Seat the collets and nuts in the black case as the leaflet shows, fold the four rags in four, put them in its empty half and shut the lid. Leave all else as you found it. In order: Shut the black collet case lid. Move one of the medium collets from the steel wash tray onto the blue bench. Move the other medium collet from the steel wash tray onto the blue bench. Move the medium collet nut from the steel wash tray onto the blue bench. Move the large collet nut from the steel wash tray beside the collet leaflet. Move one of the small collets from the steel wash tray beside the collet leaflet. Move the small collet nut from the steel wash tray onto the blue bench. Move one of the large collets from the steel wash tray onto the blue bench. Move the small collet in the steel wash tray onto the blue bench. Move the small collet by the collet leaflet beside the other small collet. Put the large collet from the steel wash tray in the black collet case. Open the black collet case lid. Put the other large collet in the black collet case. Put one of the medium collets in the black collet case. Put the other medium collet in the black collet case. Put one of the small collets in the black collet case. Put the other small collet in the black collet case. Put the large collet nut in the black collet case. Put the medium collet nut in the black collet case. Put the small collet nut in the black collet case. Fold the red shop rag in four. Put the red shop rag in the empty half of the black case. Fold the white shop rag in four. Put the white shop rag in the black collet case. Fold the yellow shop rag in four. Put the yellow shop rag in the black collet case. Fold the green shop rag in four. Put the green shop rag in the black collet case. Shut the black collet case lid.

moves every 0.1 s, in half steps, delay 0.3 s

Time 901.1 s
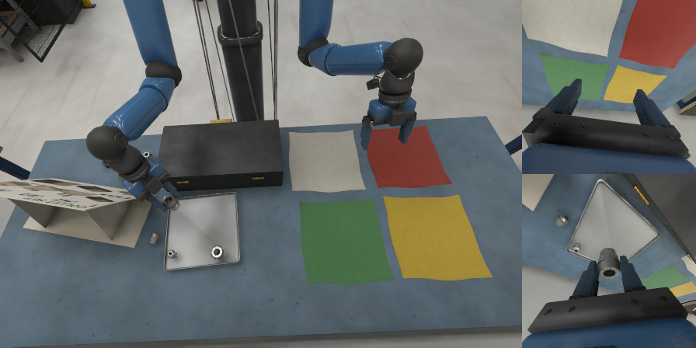C562 R426655313527594479561501579040e420621402 L580642346514594469599489510094e536624426

R429500575500492500500
R429500575500492500500
R429500575502492500500
R429506575502492500500
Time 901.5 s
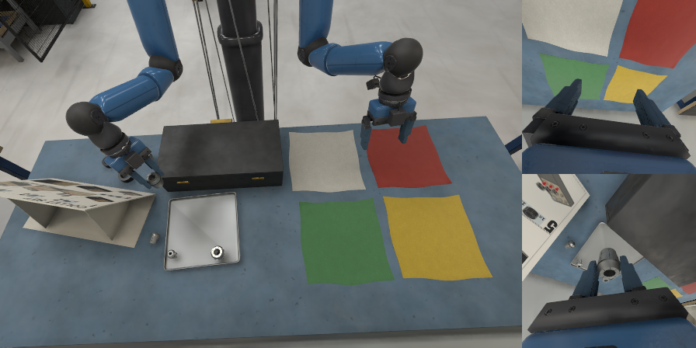C562 R408654332529594480555500583040e419624414 L580642346514594469599489510094e536624426

R431518571500492502500
R436542556
R443568540
R458582525
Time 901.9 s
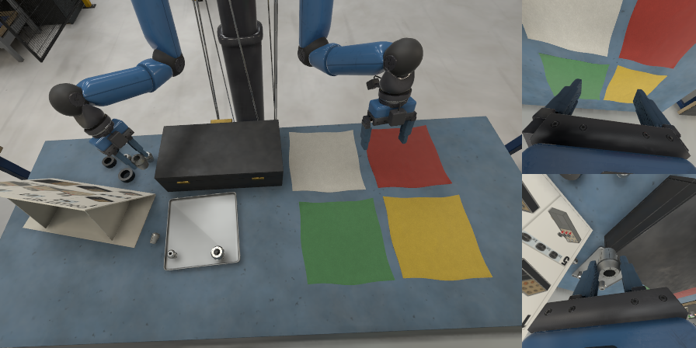C562 R395656347530594482551500586040e420624421 L580642346514594469599489510094e536624426

R475584514
R488578507
R496570504500500500500
R498558502
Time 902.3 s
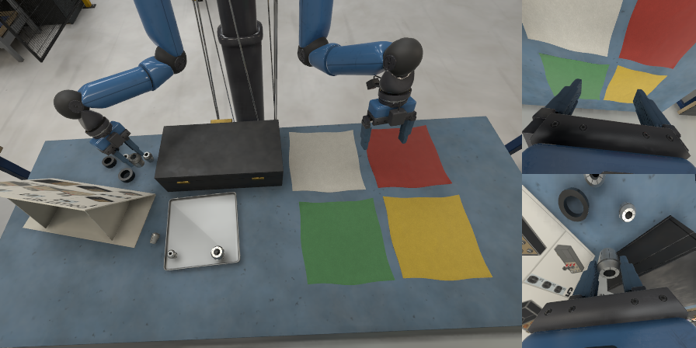C562 R385673353530594482550500586040e421625423 L580642346514594469599489510094e536624426

R500544500
R500532500
R500524500500500500521
R500512500
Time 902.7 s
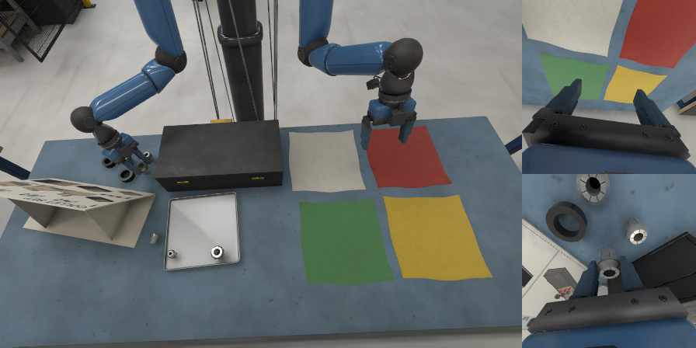C562 R385687353530594483550500586040e420625423 L580642346514594469599489510094e536624426

hold
hold
hold
hold
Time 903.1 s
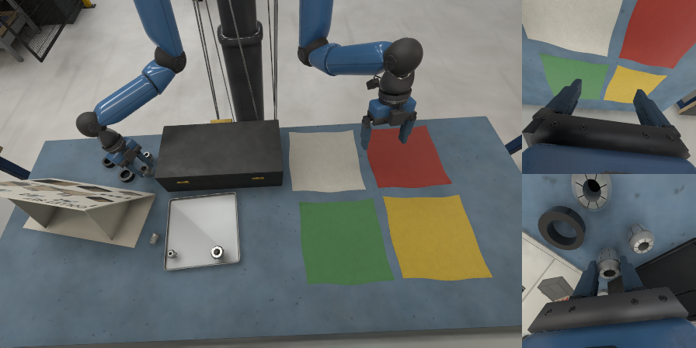C562 R385689353530594483550500586048e420624422 L580642346514594469599489510094e536624426

hold
hold
R500480502
R500460500
R502444500
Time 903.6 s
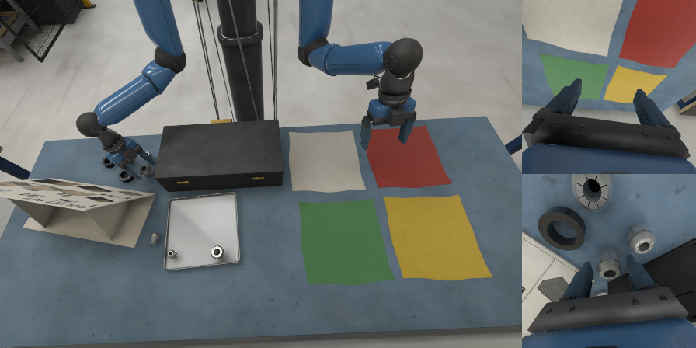C562 R385690353530594483550500586061e420625422 L580642346514594469599489510094e536624426

R506434498500502500496
R513432487502508504500
R523436478506516506489
R532446470509526507500
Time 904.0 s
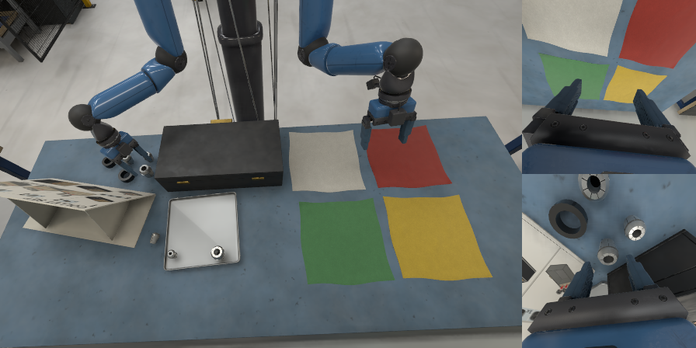C562 R386676352529594482552501585061e421625423 L580642346514594469599489510094e536624426

R536456464509530509482
R539464459507532510500
R541470455507532508500
R548478447504532504500
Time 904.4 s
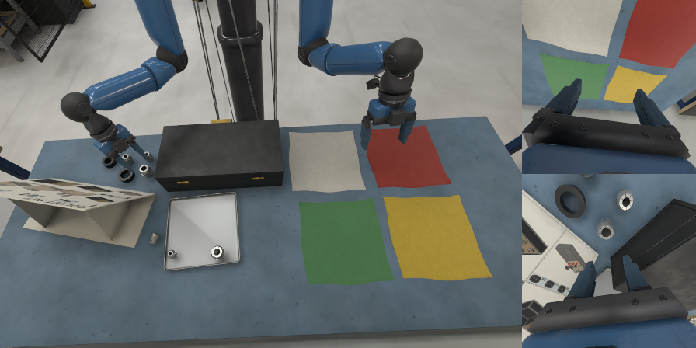C562 R392665346520597483566500575043e421625423 L580642346514594469599488510094e536624426

R554482438498534500500
R556490432494534498500
R557496428494534496500
R559500428494536496500
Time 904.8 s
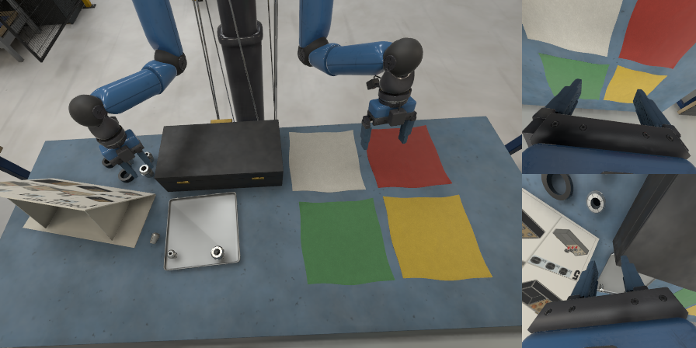C562 R402660335511598482583501556043e421624418 L580642346514594469599488510094e536624426

R557500426494536496500
R555502426494534496500
R549504427494532496500
R539512423494530498500
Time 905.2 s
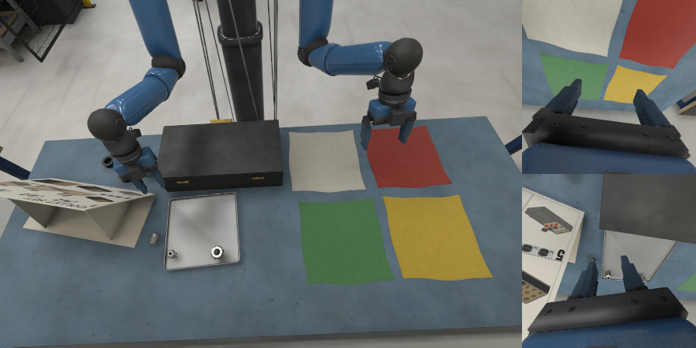C562 R415660318507597475595501532043e421623410 L580642346514594469599488510094e536624426

R527522420494524498500
R510536415496514498500
R496546412
R486552417
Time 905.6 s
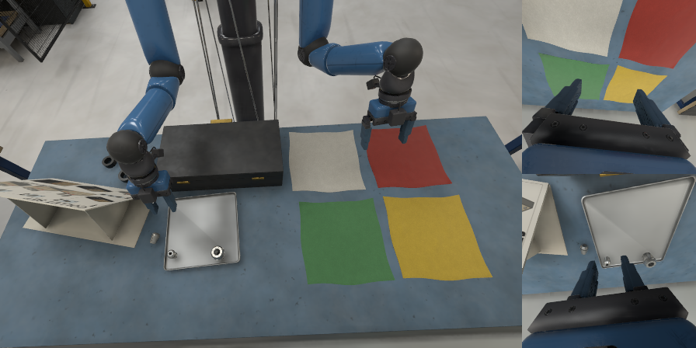C562 R425663301502595470599501510043e423620398 L580642346514594469599489510094e536624426

R481556427
R485560449
R490562473
R493558490
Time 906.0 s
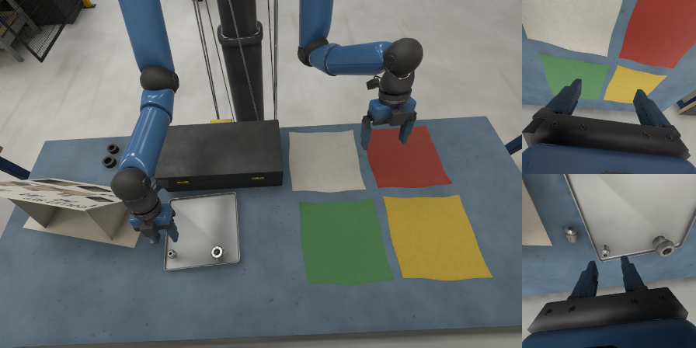C562 R423674283502595470600500508043e423612380 L580642346514594469599489510094e536624426

R494550500
R496538502
R498526502
R498512500
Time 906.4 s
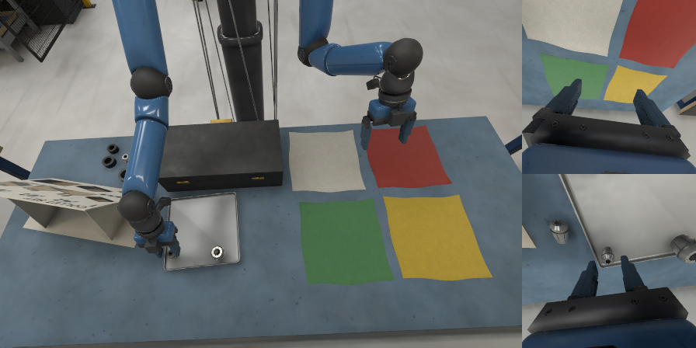C562 R422687279502595470600500508043e422608373 L580642346514594469599489510094e536624426

hold
hold
R500500502500500500460
R500500502500500500460
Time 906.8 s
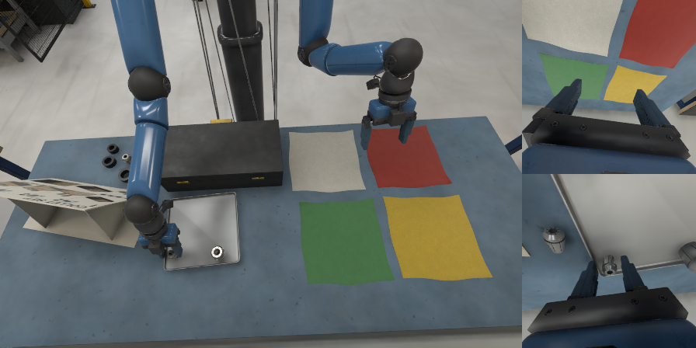C562 R422691279502595469600500508043e422607372 L580642346514594469599489510094e536624426

R500500500500500500460
R500500500
hold
R500500500500500500468
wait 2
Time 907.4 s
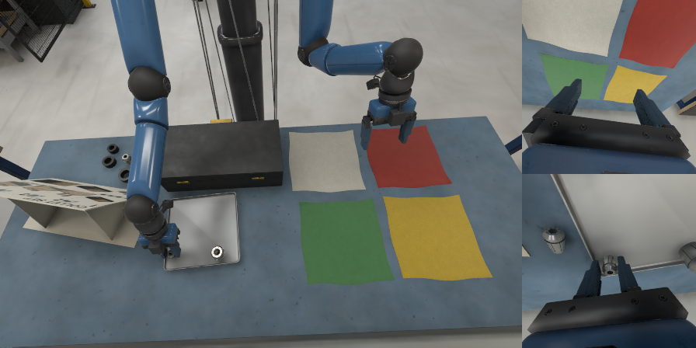C562 R422691279502595469600500508025e422607372 L580642346514594469599489510094e536624426

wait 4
R500482500
R500462500
R500444502
R503432510
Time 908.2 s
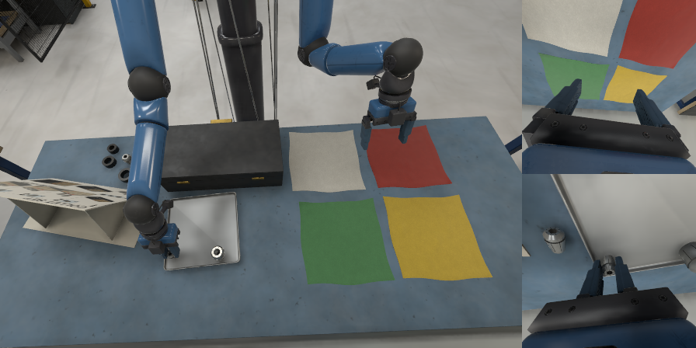C562 R422689279502595469600500508025e422608373 L580642346514594469599489510094e536624426

R506426530
R511424549
R514428565
R511434575
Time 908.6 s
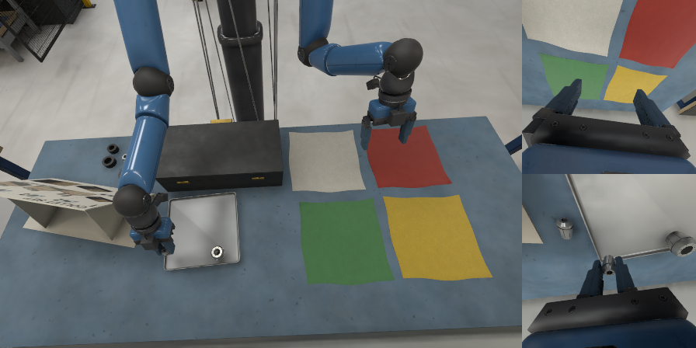C562 R422675282502595469600500508025e422612380 L580642346514594469599489510094e536624426

R497440580
R477448580502498498500
R449466574
R428482565
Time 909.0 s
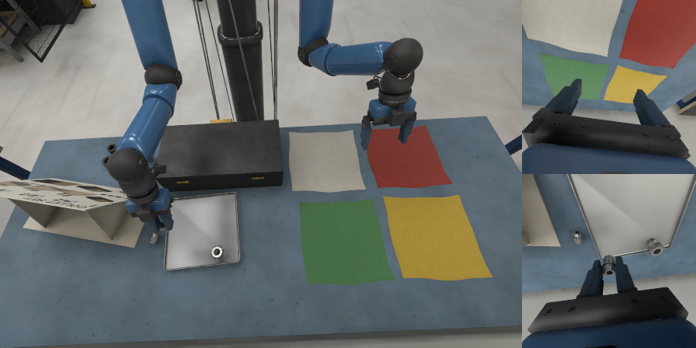C562 R423658300502595469600500508025e423619395 L580642346514594469599489510094e536624426

R416492556
R409498550
R407502550
R409502548
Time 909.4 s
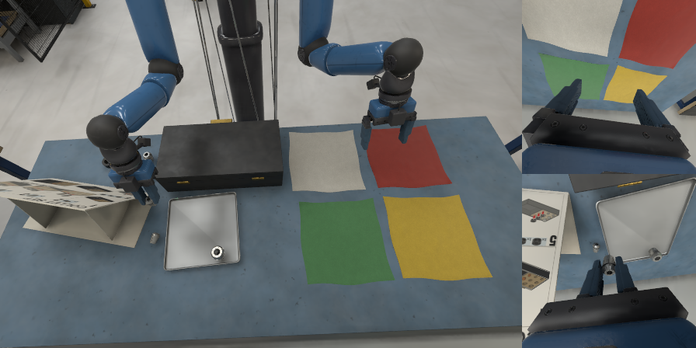C562 R410654313504595469600499509025e420622406 L580642346514594469599489510094e536624426

R409500548
R409498548
R409500550
R409502550
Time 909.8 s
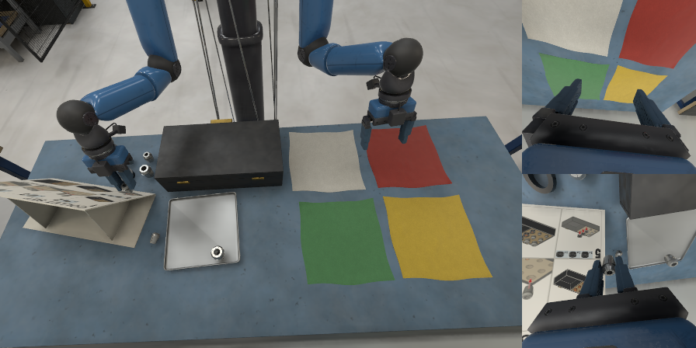C562 R387654325504595469600499509025e417623412 L580642346514594469599489510094e536624426

R409502548
R409500548
R409498548
R409500548
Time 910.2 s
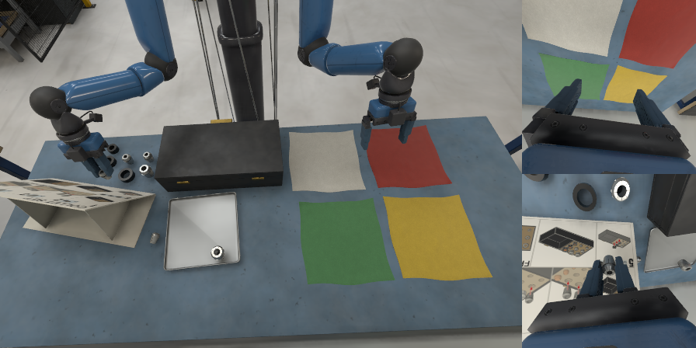C562 R369655335504595469600499509025e413623413 L580642346514594469599489510094e536624426

R411504550
R411508550
R415522550
R421536549
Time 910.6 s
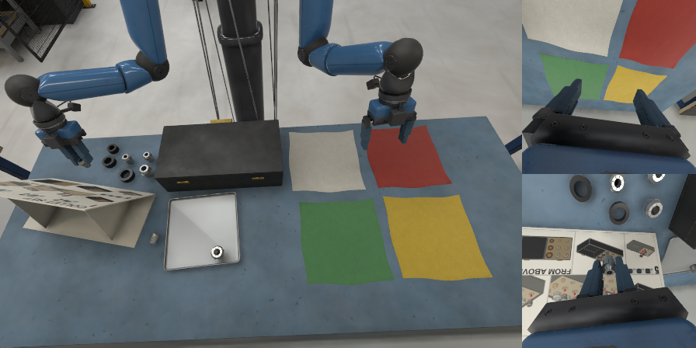C562 R349655346504595469600499509025e406622412 L580642346514594469599489510094e536624426

R427550547
R437562542
R452572533
R468578524
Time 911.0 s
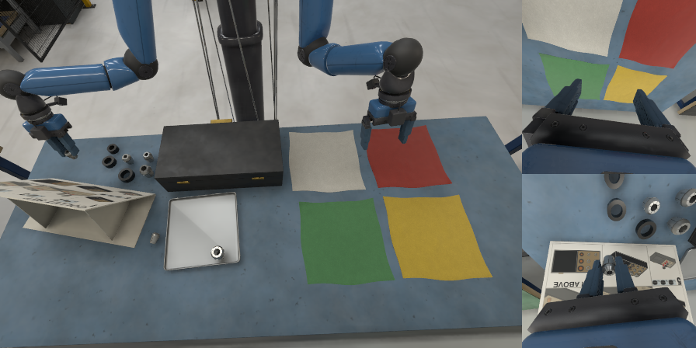C562 R329665358504595469600499509025e398620412 L580642346514594469599489510094e536624426

R483574513
R494568504
R500558500
R502546500
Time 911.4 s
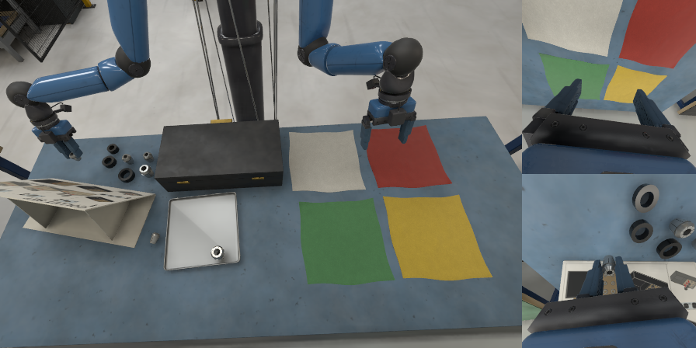C562 R323679363504595469600499509025e394619413 L580642346514594469599489510094e536624426

R500532500
R500522500500500502521
R500512500
hold
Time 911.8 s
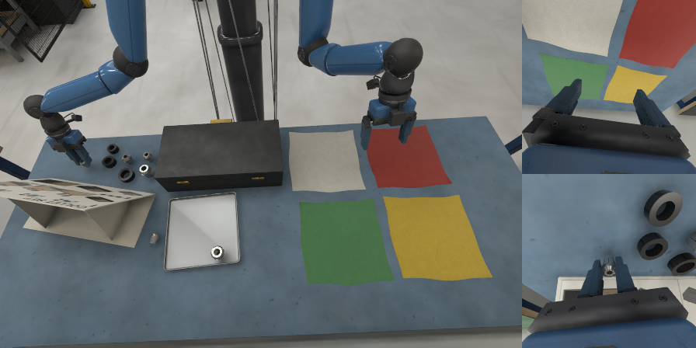C562 R323691363503595470600500509025e393618412 L580642346514594469599489510094e536624426

hold
hold
hold
hold
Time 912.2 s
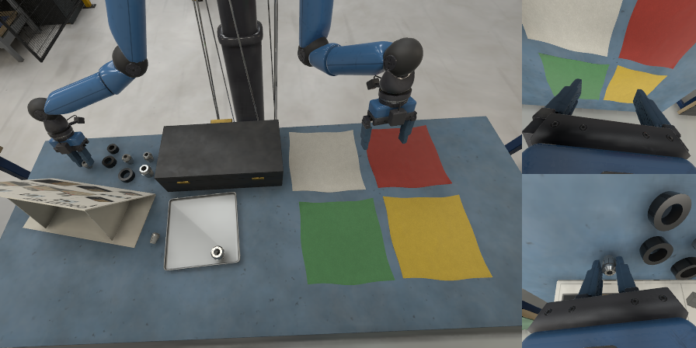C562 R323692363502595470600500509042e393618412 L580642346514594469599489510094e536624426

hold
R500480502
R500462500
R502446500
R508434497
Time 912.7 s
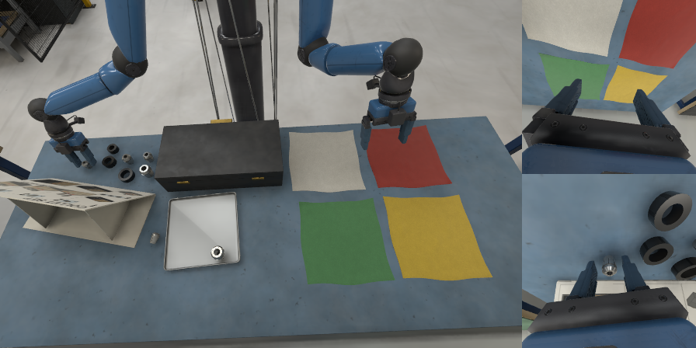C562 R323691363503595470600500509046e393619412 L580642346514594469599489510094e536624426

R529430486
R555436476504500498497
R576450469506500500500
R588462462506500500500
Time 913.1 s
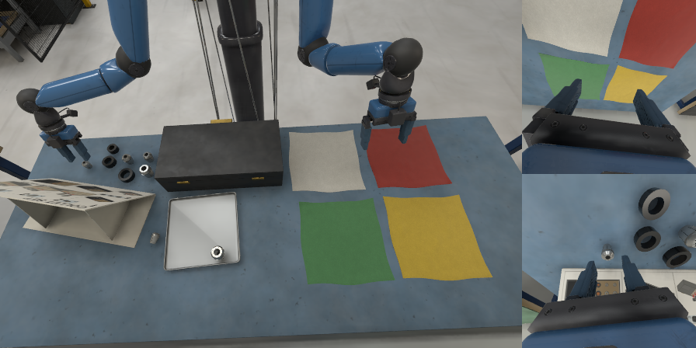C562 R324678362502595470600501509046e397620413 L580642346514594469599488510094e536624426

R591470460506500500500
R591470460506500500500
R591472460504500498500
R589474460504502498497
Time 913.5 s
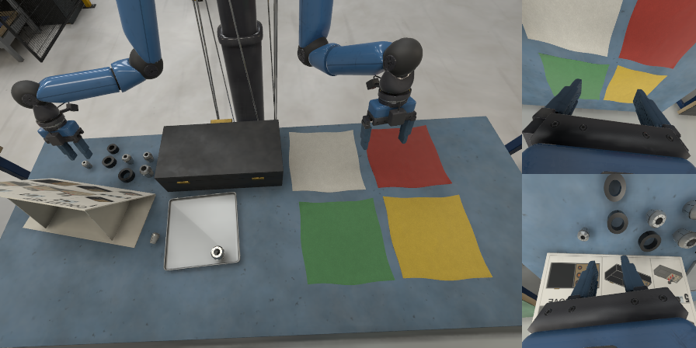C562 R344667354502597474600501508043e407623414 L580642346514594469599488510094e536624426

R589478456504504500500
R591482452502504500500
R589486446498508498500
R586492444496510498500
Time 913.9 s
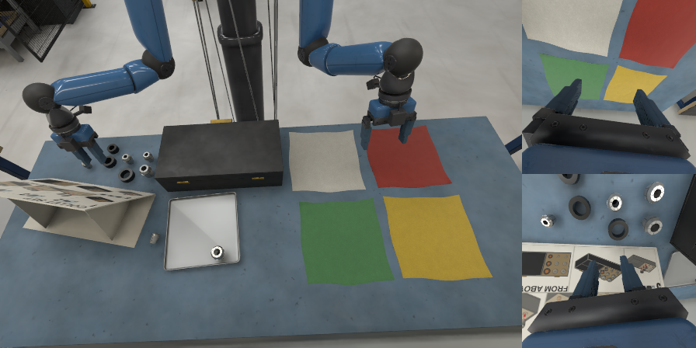C562 R361662346501597478600500507040e414624416 L580642346514594469599488510094e536624426

R586496442494512498500
R584498442494512498500
R584498442494512498500
R584498440494512498500
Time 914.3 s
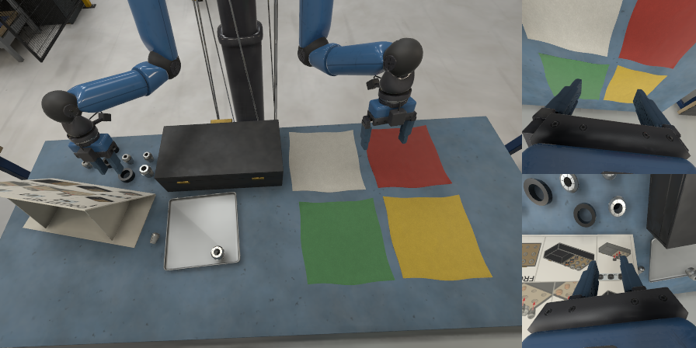C562 R381659334499597477600501500040e418624415 L580642346514594469599488510094e536624426

R586498438494512498500
R582500438494512500500
R570512433494514500500
R551528426492516499500
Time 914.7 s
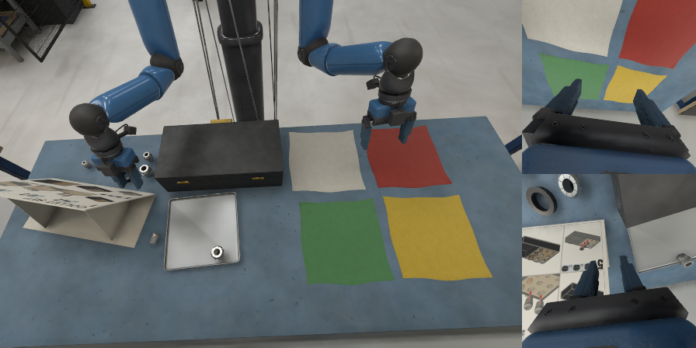C562 R400659321497596473600500491040e420623411 L580642346514594469599488510094e536624426

R513550429490516501500
R476566437490516501497
R458572449492516501500
R457572461494514502497
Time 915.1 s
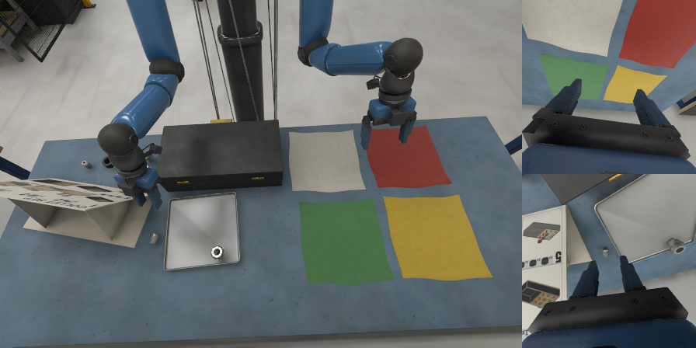C562 R413663305493595468598500479040e422621401 L580642346514594469599489510094e536624426

R470568474494508502500
R483564487496502500500
R492556497
R496546500
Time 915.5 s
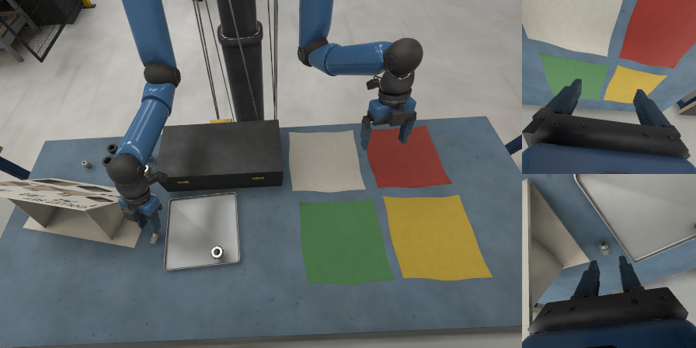C562 R406679295488593465595500469037e420619394 L580642346514594469599488510094e536624426

R498534502
R498524502
R500514500
R500504500
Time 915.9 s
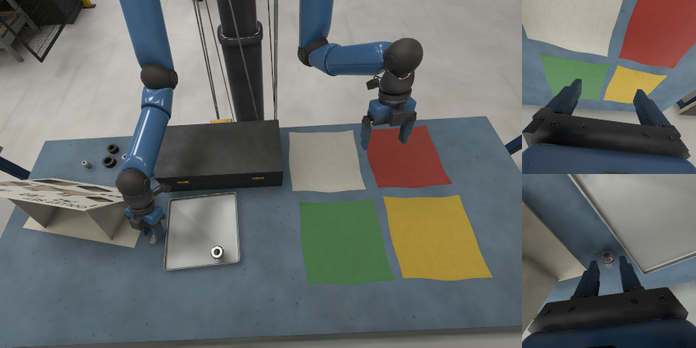C562 R405691294488593464595500468037e419618392 L580642346514594469599489510094e536624426

hold
R500498502500500500463
hold
hold
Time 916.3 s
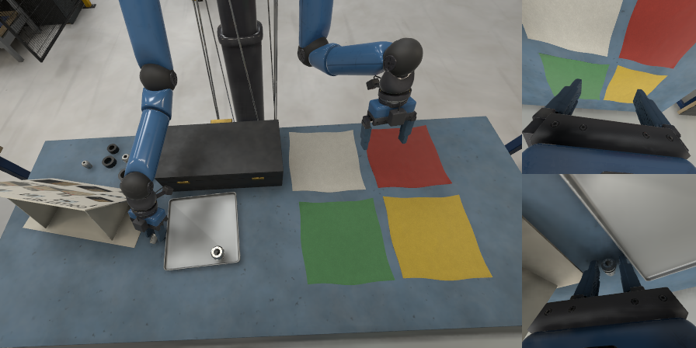C562 R404693294488593464595500468037e419618391 L580642346514594469599489510094e536624426

hold
hold
hold
hold
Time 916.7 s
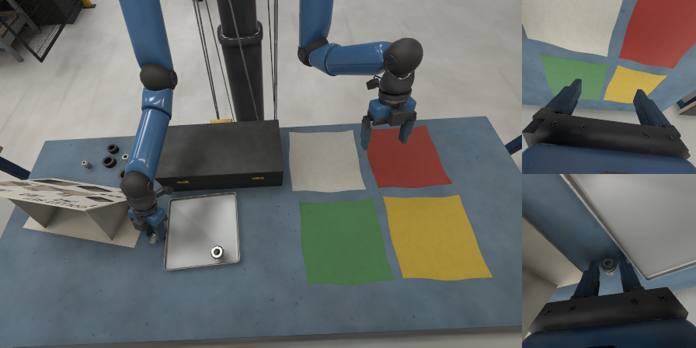C562 R404693294488593464595500468033e419618392 L580642346514594469599489510094e536624426

hold
R500482500
R500460500
R500440500
R502428502
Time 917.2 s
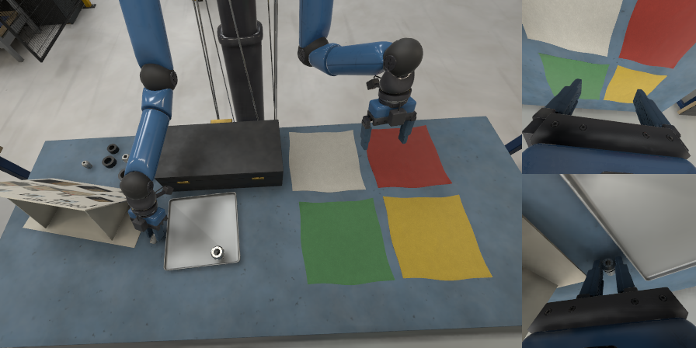C562 R404692294488593464595500468025e419618392 L580642346514594469599489510094e536624426

R511420511502508500500
R520418523504516500500
R530426534504526498500
R537436542506534498500
